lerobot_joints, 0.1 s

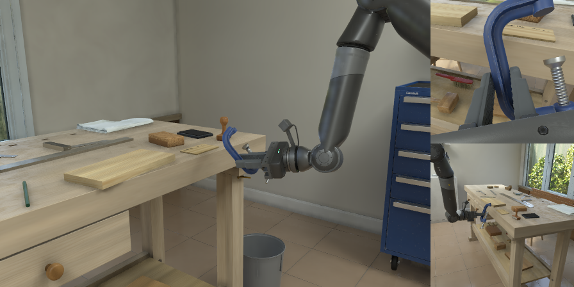R joints 65 48 22 131 -17 -74 -33, 521 -388 845, 85 -51 -13, -45 -84 32, 21. Camera 711 609 1126, -11 -97 -22, -99 12 -1
{"j1.pos": 65.4, "j2.pos": 47.8, "j3.pos": 22.4, "j4.pos": 130.9, "j5.pos": -16.7, "j6.pos": -74.1, "j7.pos": -33.4, "grip.pos": 20}

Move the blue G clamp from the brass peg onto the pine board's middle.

{"j1.pos": 60.0, "j2.pos": 39.5, "j3.pos": 23.3, "j4.pos": 131.0, "j5.pos": -10.2, "j6.pos": -61.6, "j7.pos": -37.5, "grip.pos": 0}
